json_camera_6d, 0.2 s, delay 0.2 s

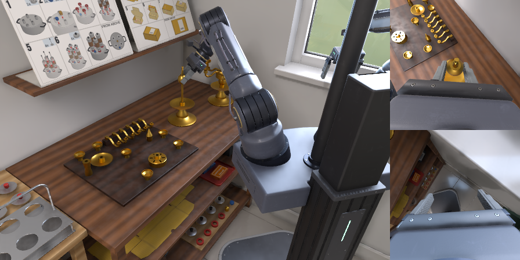R 579 -222 1285, -5 67 74, 100 -2 8, 110. L -57 -231 1434, -65 72 24, -29 -52 80, 40. Base. Camera 799, 3 -84 -54
{"right": {"position": [0.579, -0.222, 1.285], "rotation": [-0.072, -0.742, 0.667, 0.996, -0.022, 0.083], "gripper": 0.110}, "left": {"position": [-0.057, -0.231, 1.434], "rotation": [-0.705, -0.453, -0.546, -0.289, -0.519, 0.804], "gripper": 0.040}, "base": [0.000, 0.000, 0.000]}

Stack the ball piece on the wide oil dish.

{"right": {"position": [0.579, -0.222, 1.285], "rotation": [-0.072, -0.742, 0.667, 0.996, -0.022, 0.083], "gripper": 0.110}, "left": {"position": [-0.060, -0.168, 1.474], "rotation": [-0.705, -0.453, -0.545, -0.288, -0.520, 0.804], "gripper": 0.028}, "base": [0.000, 0.000, 0.000]}
